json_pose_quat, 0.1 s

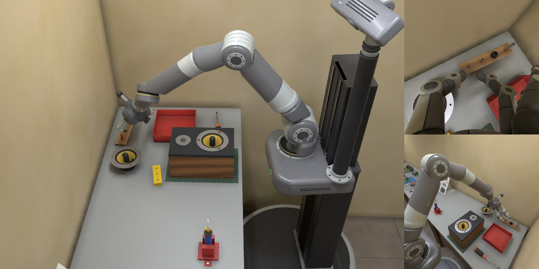R 718 -215 118, 41 -38 -83, -61 -79 6, 21, tips 0 -23 175, 30 125 157, 0 21 178, -30 124 157. Base. Camera 450 1254 1331, -2 -75 -66, -100 5 -2
{"arm": {"position": [0.718, -0.215, 0.118], "rotation": [0.123, 0.907, -0.302, 0.267], "gripper": 0.021, "thumb": [0.000, -0.023, 0.175], "index": [0.030, 0.125, 0.157], "middle": [0.000, 0.021, 0.178], "ring": [-0.030, 0.124, 0.157]}, "base": [0.000, 0.000, 0.000]}

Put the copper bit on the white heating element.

{"arm": {"position": [0.729, -0.223, 0.109], "ring": [-0.030, 0.125, 0.157]}}
